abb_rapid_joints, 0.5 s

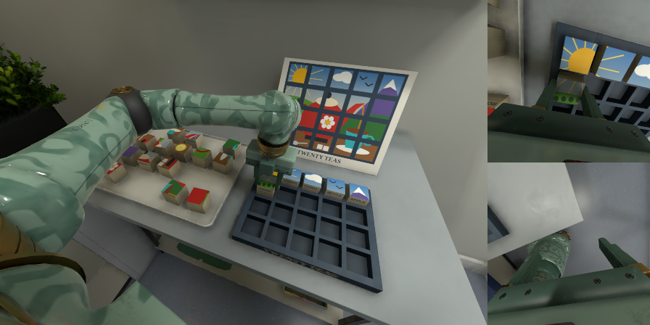R joints 84 77 -69 143 -130 115 -154, 350 -291 79, 0 0 -100, 0 -100 0, 110. L joints 95 37 -85 106 120 -112 115, 502 146 52, -1 0 -100, 16 -99 0, 45. Torso joints 215. Base. Head 30 45. Camera 192 41 450, 61 35 -71, 50 -87 0
T_ROB_R: MoveAbsJ [83.6,76.7,-69.4,142.6,-130.4,115.5,-153.5], vmax, fine, tool0;
T_ROB_R: g_MoveTo 110.0;
T_ROB_L: MoveAbsJ [95.5,36.6,-85.2,105.6,120.2,-111.7,114.5], vmax, fine, tool0;
T_ROB_L: g_MoveTo 44.6;
Set_torso [214.9];
Set_base [0.0,0.0,0.0];
Set_head [30.1,45.0];

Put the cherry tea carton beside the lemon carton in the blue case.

T_ROB_L: MoveAbsJ [94.2,36.5,-85.5,105.5,118.3,-110.9,114.1], vmax, fine, tool0;
T_ROB_L: g_MoveTo 59.8;
